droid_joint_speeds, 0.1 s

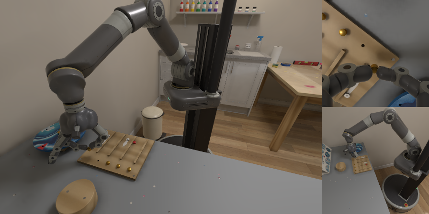R joints -34 39 5 83 -22 68 16, 561 379 65, 0 0 -100, 100 8 0, 6, tips 0 -17 158, 30 111 167, 0 12 160, -30 111 168. Torso joints 650. Base. Camera 387 836 486, -20 -84 -50, -98 22 1

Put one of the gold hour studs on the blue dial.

[0.42, 0.13, 0.07, -0.46, -0.23, 0.44, -1.19, 1.00, 0.000, 0.000, 0.000, 0.000, 0.000, 0.000, 0.000, 0.000, 0.000, 0.000, 0.000, 0.000, 0.000, 0.000, 0.000, 0.00]
